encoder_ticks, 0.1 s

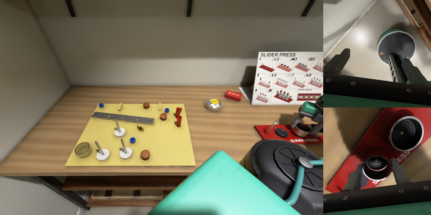R joints 90 138 -94 94 -91 85 -148, 43 -804 53, 0 -1 -100, -97 -26 0, 56. L joints 6 121 23 126 132 -93 42, 349 351 329, 0 0 -100, 0 -100 0, 110. Torso joints 612. Base. Head -37 42. Camera 117 -52 530, 60 -45 -66, -61 -80 0
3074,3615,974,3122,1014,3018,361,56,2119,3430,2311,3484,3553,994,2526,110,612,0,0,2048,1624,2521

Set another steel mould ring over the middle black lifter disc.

3079,3616,970,3123,1010,3017,362,45,2119,3431,2312,3481,3556,991,2525,110,609,0,0,2048,1626,2521
